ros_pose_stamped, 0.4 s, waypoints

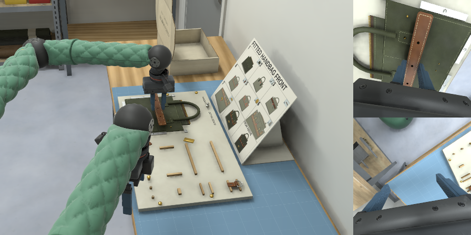R 637 74 248, 0 0 -100, 0 100 0, 110. L 558 730 54, 0 0 -100, -93 -37 0, 27. Base. Camera 865 -775 1101, -13 80 -58, 98 18 4
right_pose: {position: {x: 0.6372, y: 0.0743, z: 0.2475}, orientation: {x: 0.000, y: -1.000, z: 0.001, w: 0.001}}
right_gripper: {position: 0.1100}
left_pose: {position: {x: 0.5577, y: 0.7302, z: 0.0537}, orientation: {x: 0.828, y: -0.561, z: -0.001, w: 0.001}}
left_gripper: {position: 0.0272}
base: {forward: 0.0000, left: 0.0000, turn_left: 0.000}

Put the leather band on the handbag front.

right_pose: {position: {x: 0.6373, y: 0.0744, z: 0.2475}, orientation: {x: 0.000, y: -1.000, z: 0.002, w: 0.001}}
left_pose: {position: {x: 0.5574, y: 0.7302, z: 0.0424}, orientation: {x: 0.828, y: -0.560, z: 0.004, w: -0.001}}
left_gripper: {position: 0.0004}
